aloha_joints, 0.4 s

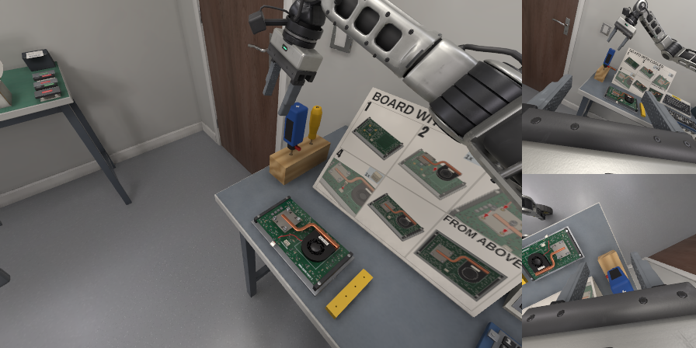R joints 84 24 -61 64 -97 98 -68, 576 -128 268, 8 28 -96, 95 25 16, 66. L joints -20 14 53 136 -67 85 -39, 291 266 269, 61 -79 -7, -77 -61 18, 110. Torso joints 483. Base. Head -10 45. Camera 120 -14 506, 70 -12 -71, -17 -98 0
[-0.353, 0.250, 0.926, 2.372, -1.167, 1.481, -0.681, 1.00, 1.473, 0.421, -1.061, 1.124, -1.691, 1.709, -1.183, 0.60, 0.483, 0.000, 0.000, 0.000, -0.174, 0.786]

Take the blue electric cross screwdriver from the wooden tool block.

[-0.353, 0.250, 0.927, 2.373, -1.166, 1.482, -0.681, 1.00, 1.604, 0.277, -1.219, 0.702, -1.806, 1.805, -1.629, 0.60, 0.482, 0.000, 0.000, 0.000, -0.176, 0.786]
